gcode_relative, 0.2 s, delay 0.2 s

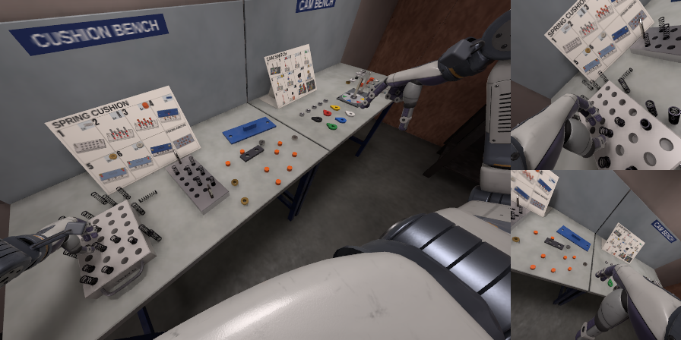R 352 -516 337, 0 0 -100, 100 0 0, 96, tips 15 -12 123, 23 106 124, 6 106 125, -10 41 66, -21 39 60. L 448 318 102, 0 0 -100, -99 -13 0, 25, tips 15 -27 124, 23 -67 126, 6 -67 125, -10 -40 66, -21 -39 60. Base. Camera 120 -32 587, 59 -27 -76, -41 -91 0

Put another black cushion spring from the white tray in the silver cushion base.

T2 G91 G1 X0.0 Y0.0 Z-9.0 A0.0 B0.0 C0.0 S22.5
T2 M100 (thumb) 0.0 -2.9 -0.1
T2 M100 (index) 0.0 2.5 0.0
T2 M100 (middle) 0.0 2.5 0.0
